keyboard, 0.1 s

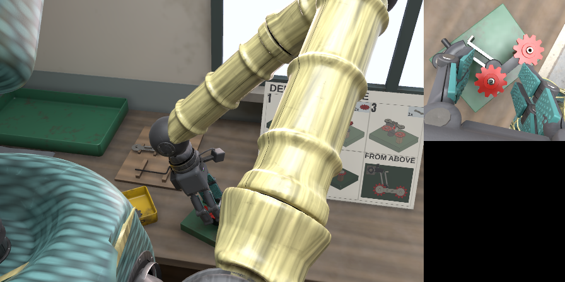R -6 803 762, 38 92 1, 4 -1 -100, 64. Camera 897, -1 62 78, 100 1 0

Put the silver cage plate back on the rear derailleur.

> a2 r9 w2 q1 z17
